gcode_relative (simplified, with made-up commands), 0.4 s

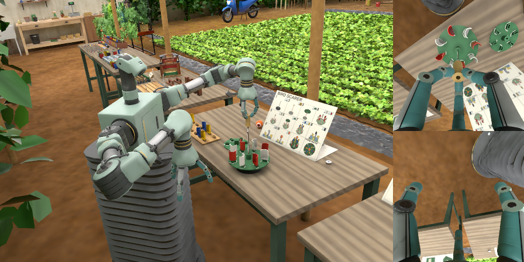R 368 -290 277, 1 0 -100, -1 100 0, 142, tips 0 -82 147, 71 41 147, -71 41 147. L 475 303 299, 0 1 -100, -71 70 1, 17, tips 0 15 146, 15 -9 146, -15 -8 146. Base. Camera 762 -1210 942, -32 85 -42, 95 31 -9

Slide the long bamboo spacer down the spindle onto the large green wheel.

T2 G91 G1 X-0.2 Y0.1 Z-24.5 A0.0 B0.0 C0.0 S2.3
